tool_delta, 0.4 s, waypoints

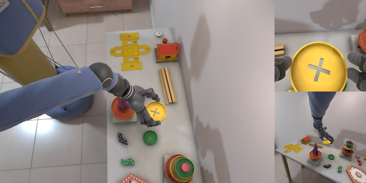R 70 833 287, 63 76 -15, -13 -8 -99, 95, tips 0 -60 177, 15 56 178, -15 58 178. Base. Camera 1038, -2 91 42, 100 2 0

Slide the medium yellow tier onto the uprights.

R452476378527502470497t500502500i500499500m500497500 B500500500
